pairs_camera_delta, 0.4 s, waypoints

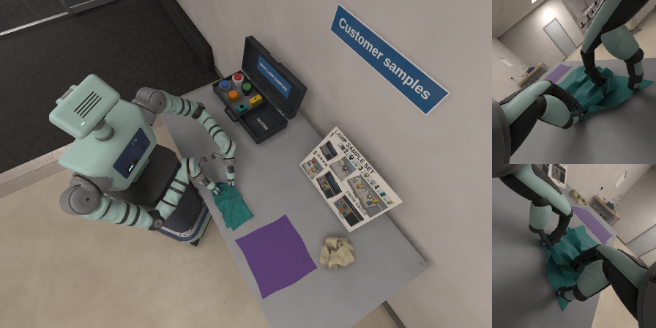R -164 127 1265, 17 38 91, 68 63 -38, 42, tips 13 12 104, 18 67 105, 3 67 105. L -86 103 1276, -6 65 76, -29 -74 61, 0, tips 14 -35 102, 18 -47 104, 3 -48 104. Base. Camera 1207, -2 -44 -90

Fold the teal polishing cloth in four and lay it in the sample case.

R: position x=+1 y=+2 z=+3 rotation rx=-0.2 ry=+0.3 rz=-0.2 grip=-5 thumb thumb_x=+1 thumb_y=+5 thumb_z=+0 index index_x=+0 index_y=-4 index_z=+0 middle middle_x=+0 middle_y=-2 middle_z=+0 | L: position x=+0 y=+0 z=+0 thumb thumb_x=+1 thumb_y=-10 thumb_z=-4 index index_x=-1 index_y=+7 index_z=-2 middle middle_x=+0 middle_y=+2 middle_z=-1 | base forward=+0 left=+0 turn_left=+0.0
